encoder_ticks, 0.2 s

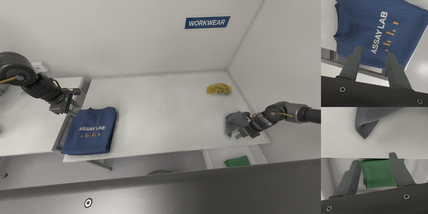R joints 64 71 -109 92 -46 -10 -86, 356 -546 849, 0 0 -100, 25 -97 0, 48. L joints 107 56 -123 110 -64 -4 52, 497 406 1061, 14 0 -99, -99 -1 -14, 40. Torso joints 888. Base. Head -5 55. Camera 122 -6 1573, 57 -5 -82, -9 -100 0
2771,2857,810,3095,1523,1939,1072,48,3263,2683,653,3298,1315,2008,2641,40,888,0,0,2048,1992,2674

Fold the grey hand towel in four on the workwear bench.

2774,2825,810,3070,1518,1944,1035,48,3263,2683,653,3298,1315,2008,2641,40,888,0,0,2048,1994,2674
